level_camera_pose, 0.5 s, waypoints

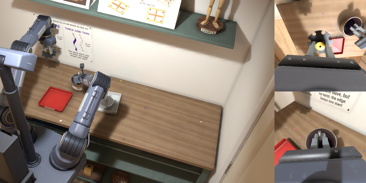R -275 1421 1491, -35 57 74, 91 0 42, 12. L -467 1258 1541, -1 100 0, 88 0 -48, 31. Base. Camera 1520, 6 72 70, 100 -8 0
R431855623465557574591500542012 L383814635499600500588500452031 B500500500

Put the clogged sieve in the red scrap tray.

R429818620462557573588500547000 L383814635500600501588501452000
